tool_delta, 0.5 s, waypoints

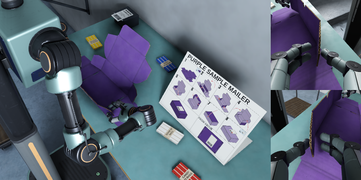R -119 1104 797, -70 53 49, 42 -25 87, 18, tips 0 -18 144, 12 16 146, -12 17 147. L -329 1104 1057, 33 53 -78, -94 25 -23, 18, tips 0 18 144, 12 -17 146, -12 -17 146. Base. Camera 1150, 0 77 64, 100 0 0

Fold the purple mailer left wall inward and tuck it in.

R487507469498498505513t500491501i500510500m500509500 L488493469504498495513t500508502i500491500m500491500 B500500500
